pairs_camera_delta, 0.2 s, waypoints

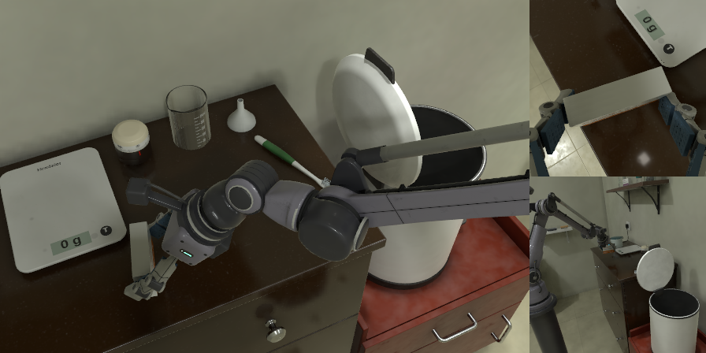R -163 115 806, -63 43 64, 15 -74 65, 88. Camera 1187, -1 -66 -75

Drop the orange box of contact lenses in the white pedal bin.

position x=+0 y=-2 z=-1 rotation rx=+0.0 ry=-0.2 rz=+0.2 grip=-9
